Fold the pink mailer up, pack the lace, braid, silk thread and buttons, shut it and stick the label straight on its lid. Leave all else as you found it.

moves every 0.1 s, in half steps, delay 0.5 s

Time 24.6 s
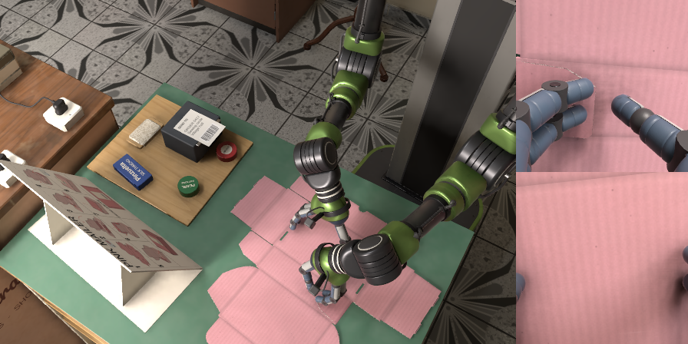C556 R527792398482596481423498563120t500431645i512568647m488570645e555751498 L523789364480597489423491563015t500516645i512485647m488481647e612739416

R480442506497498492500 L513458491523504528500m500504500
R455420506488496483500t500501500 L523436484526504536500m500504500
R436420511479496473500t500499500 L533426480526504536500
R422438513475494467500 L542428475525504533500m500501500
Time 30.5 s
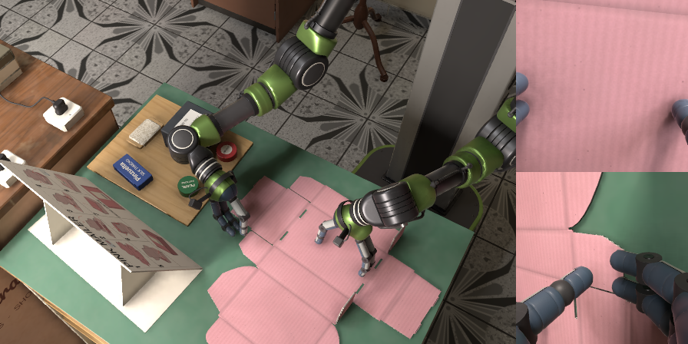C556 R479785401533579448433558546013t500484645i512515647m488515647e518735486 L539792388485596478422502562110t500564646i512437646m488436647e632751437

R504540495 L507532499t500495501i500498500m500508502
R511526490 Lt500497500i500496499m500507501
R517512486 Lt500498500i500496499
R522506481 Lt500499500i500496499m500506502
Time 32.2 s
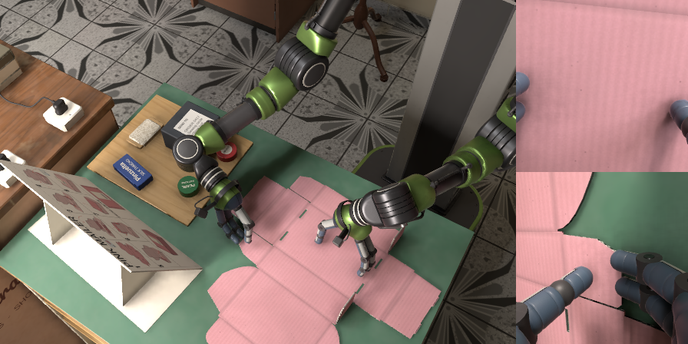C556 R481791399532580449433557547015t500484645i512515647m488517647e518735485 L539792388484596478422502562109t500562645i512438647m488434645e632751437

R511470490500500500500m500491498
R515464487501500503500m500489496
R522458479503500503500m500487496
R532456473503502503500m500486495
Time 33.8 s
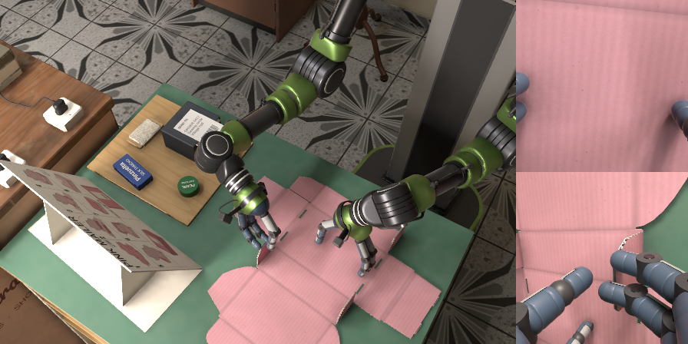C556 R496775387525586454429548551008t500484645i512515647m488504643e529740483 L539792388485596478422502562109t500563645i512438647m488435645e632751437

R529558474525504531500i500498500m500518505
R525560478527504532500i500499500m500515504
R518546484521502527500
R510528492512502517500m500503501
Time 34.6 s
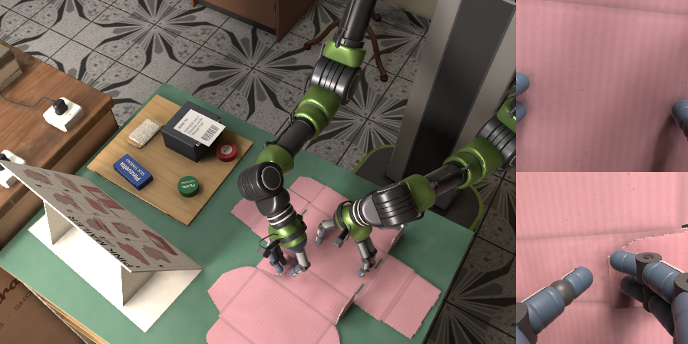C556 R508788377498597475422515561017t500484645i512515647m488522649e538740476 L539792388485596478422502562109t500563645i512438647m488435645e632751437

R500504500496500494500m500494500
R496482505486498483500m500493499
R489460510477496472500m500491499
R479438517472496465500m500492498
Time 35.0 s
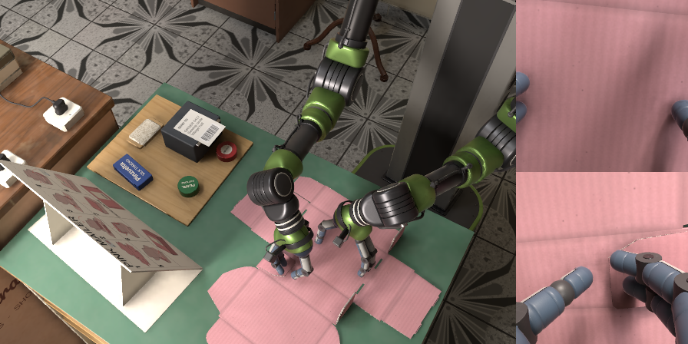C556 R509789376493597479422508562017t500484645i512515647m488523648e540739474 L539792388485596478422502562109t500563645i512438647m488435645e632751437

R471430524472496465500m500495499
R464432530475496469500m500498499
R454438543477496472500m500501500
R445450569478496475500m500502500
R439466600483496479500
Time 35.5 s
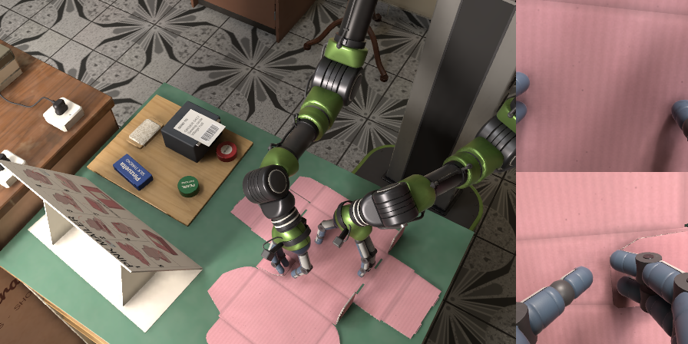C556 R508787377499597474422516561014t500484645i512515647m488517647e539740476 L539792388485596478422502562109t500563645i512438647m488435645e632751437

R452488625487498485500
R476506636492498490500
R506524637495498491500
R531534635497498492500
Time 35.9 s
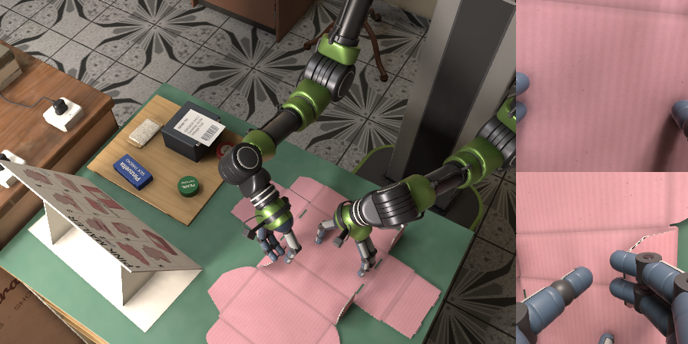C556 R504776381516590461426538556012t500484645i512515647m488513646e534740480 L539792388485596478422502562109t500563645i512438647m488435645e632751437

R550542632497498492500
R557544631497498492500
R560544630495498491500
R559546623496496489500
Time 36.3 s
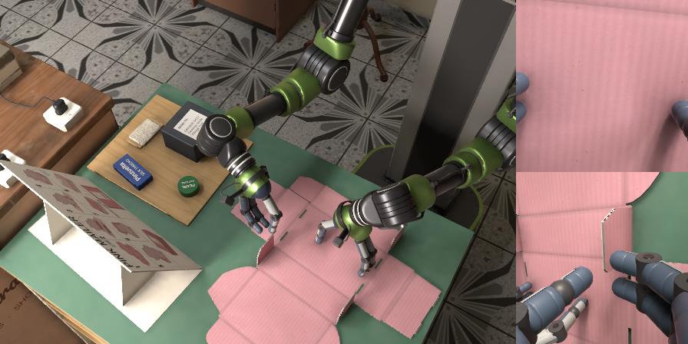C556 R496772399525585453429549551013t500484645i512515647m488515646e533744490 L539792388485596478422502562109t500563645i512438647m488435645e632751437

R554552608
R544556581499498493500
R531562549500498496500
R518556519
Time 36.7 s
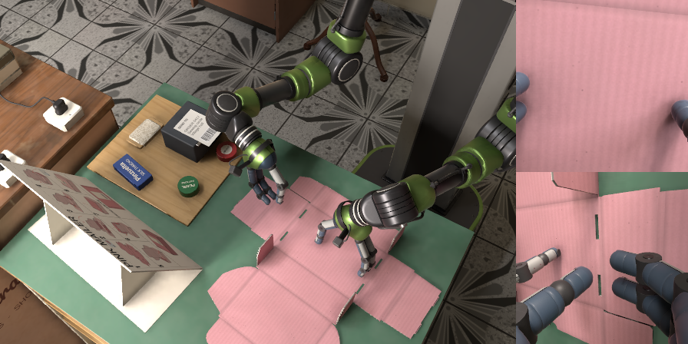C556 R502777420529582451431553549013t500484645i512515647m488515646e544750504 L539792388485596478422502562109t500563645i512438647m488435645e632751437

R516540498
R517520488
R521508483
R519504482m500504502
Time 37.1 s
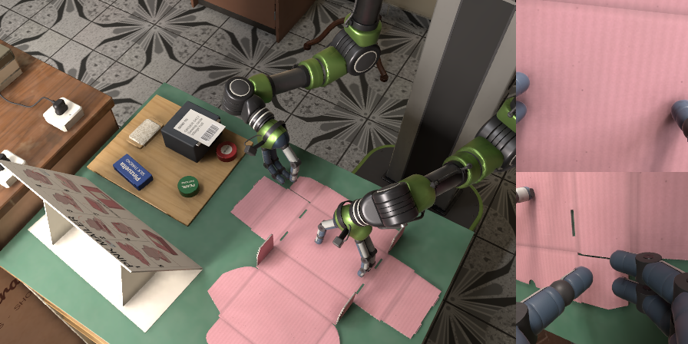C556 R510785438533580449433558547013t500484645i512515647m488515646e556753514 L539792388485596478422502562109t500563645i512438647m488435645e632751437

hold
Rm500501502
R511510490
R511510490m500499502
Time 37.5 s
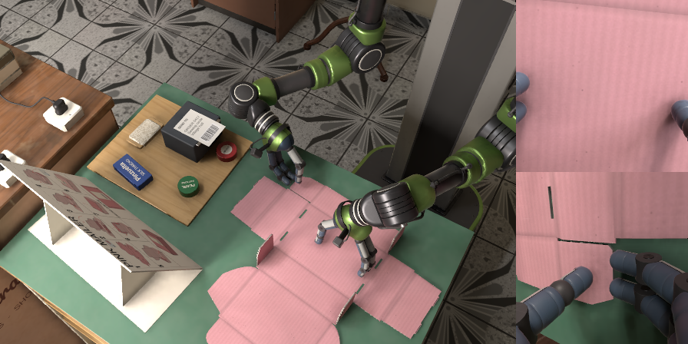C556 R513792441534579449433559546012t500484645i512515647m488512645e559753515 L539792388485596478422502562109t500563645i512438647m488435645e632751437

Rm500498502
hold
R509508491m500497502
R508502493m500496502
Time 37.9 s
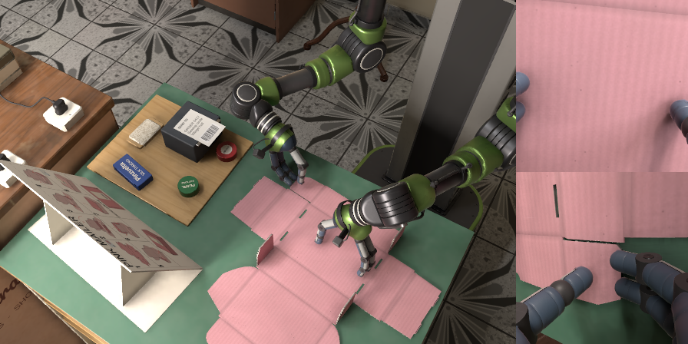C556 R514791440534580450433558546014t500484645i512515647m488517646e559753516 L539792388485596478422502562109t500562645i512438647m488434645e632751437

R506498492
R505492494496502498500m500495501
R506486492m500493499
R509478491497502501500m500491498
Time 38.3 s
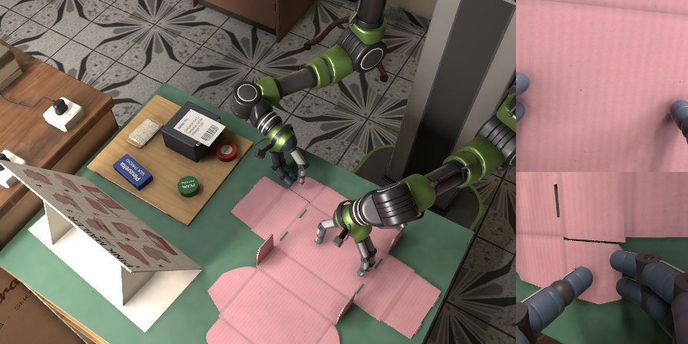C556 R515791440534580450432557546015t500484645i512515647m488518646e559753516 L539792388485596478422502562109t500562645i512438647m488434645e632751437

R510470487498502504500m500489497
R514466484498502504500m500487496
R521460479498502505500m500485495
R530456472498502505500m500483494
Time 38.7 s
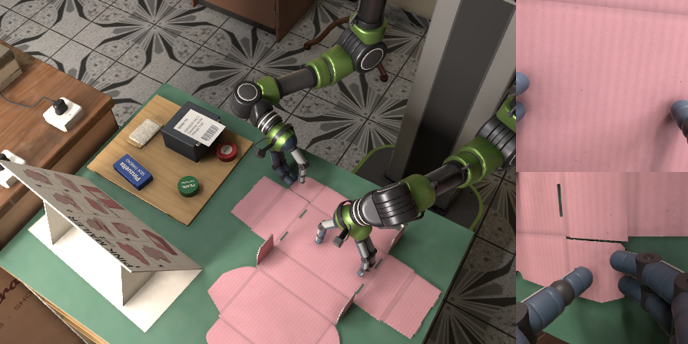C556 R515790440534580450433558546016t500484645i512515647m488520649e560753516 L539792388485596478422502562109t500562645i512438647m488434645e632751437

R538456464497502507500m500481493
R548462458499504508500m500480493
R554472454499504508500m500483495
R556482455500504509500
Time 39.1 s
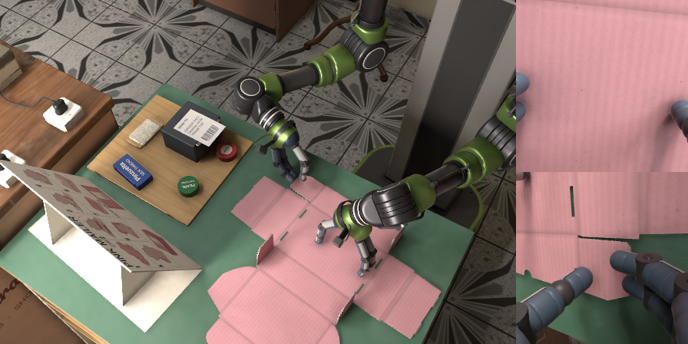C556 R516785439532580450432556547018t500484645i512515647m488523650e561753516 L539792388485596478422502562109t500562645i512438647m488434645e632751437

R555488457502504510500m500500502
R554496458503504512500m500505503
R554504458506504516500m500509504
R552514458509504519500m500511504
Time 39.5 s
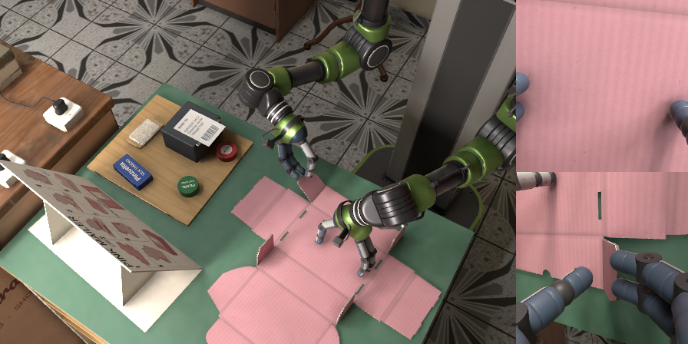C556 R520778436528582449430553547011t500484645i512515647m488509643e563753518 L539792388484596478422502563109t500562645i512438647m488433645e632751437

R549524459512504523500m500513504
R546534461513504524500m500515505
R542544464516504527500m500517505
R538552469517506530500m500518505
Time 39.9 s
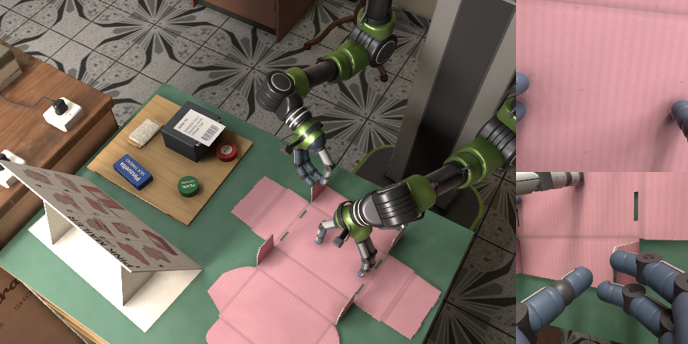C556 R528775429522584450428548550007t500484645i512515647m488503643e567753521 L539792387485596478422502562109t500563645i512438647m488434645e632751437

R531560475520506533500i500497499m500520505
R524562480522506534500m500522506
R515550487518506528500i500497499m500523506
Ri500497500m500525507
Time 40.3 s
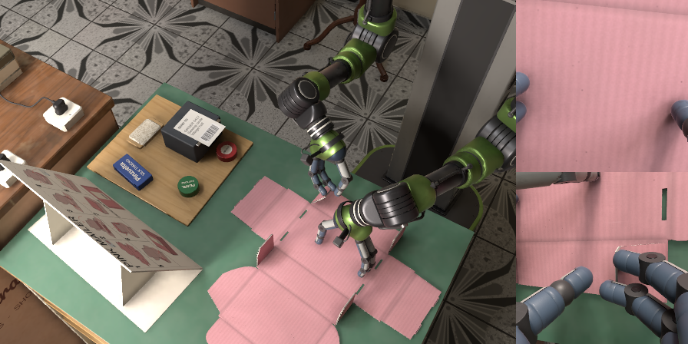C556 R536778422510588454424536554010t500484645i512517647m488505643e568753524 L539792387485596478422502562109t500563645i512438647m488434645e632751437

Ri500499500m500526507
Ri500501500m500527506
R492506503m500528506
Rm500529506
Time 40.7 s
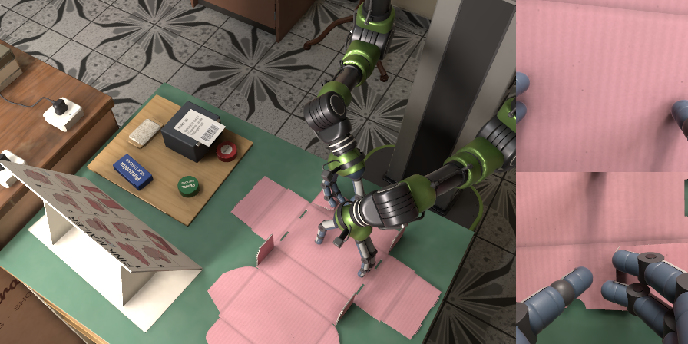C556 R542786418493593464421517559010t500484645i512516647m488506643e567753525 L539792387485596478422502562109t500563645i512438647m488435645e632751437

R489498506500498496500m500531506
R484476510491496485500m500532506
R476454515484494473500m500533506
R468440523478492466500m500534506
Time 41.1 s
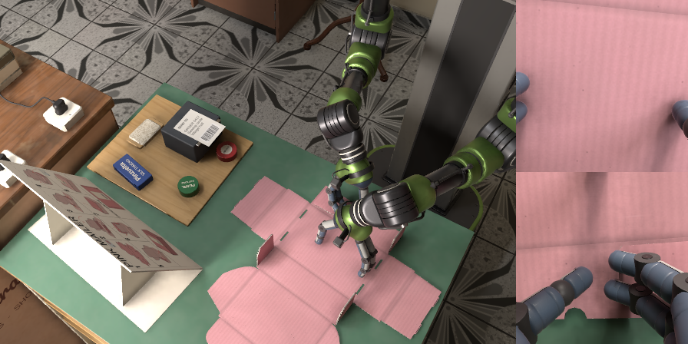C556 R544789417486594468422509561010t500484645i512514646m488508644e566753525 L539792387485596478422502562110t500563645i512438647m488435645e632751437

R461436528479492464500m500534506
R455438532480492467500m500534505
R449446534484494473500
R449462536488494477500
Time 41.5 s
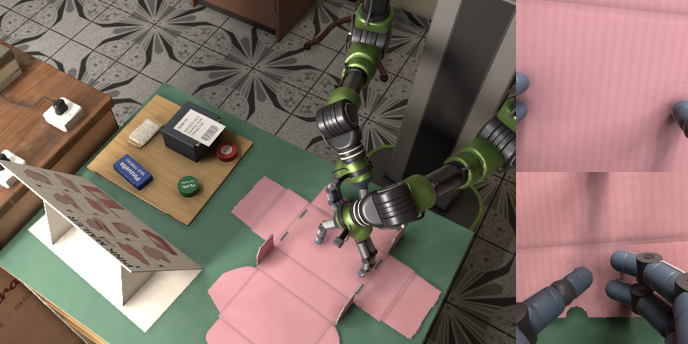C556 R543788417489594467422512561011t500484645i512515646m488509644e566753525 L539792387485596478422502562110t500564645i512438647m488435645e632751437

R449478536490496482500m500525503
R449488534491496485500m500520503
R454494530492496488500m500514502
R468498518m500509502
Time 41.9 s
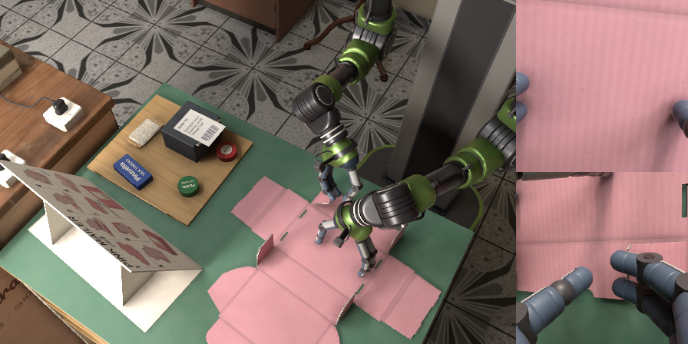C556 R540777420508589456424534555014t500484645i512515646m488516647e567753524 L539792387485596478422502562110t500563645i512438647m488435645e632751437

Rm500488499
Rm500479497
Rm500479496
hold
